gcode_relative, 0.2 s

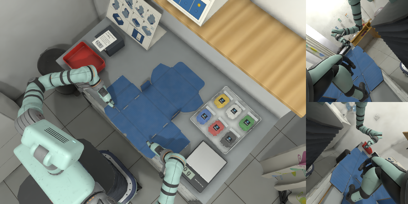R 395 -161 51, 1 21 -98, 0 98 21, 29, tips 13 11 91, 13 67 91, 5 37 63. L 391 165 49, 1 -21 -98, -1 98 -21, 28, tips 13 -11 91, 13 -67 91, 5 -37 62. Base. Camera 256 -369 1511, 20 25 -95, 73 -68 -3

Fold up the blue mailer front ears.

T1 G91 G1 X-10.0 Y-1.2 Z-17.4 A0.0 B0.0 C0.0 S29.0
T2 G91 G1 X-9.7 Y1.1 Z-16.1 A0.4 B0.0 C0.3 S29.0
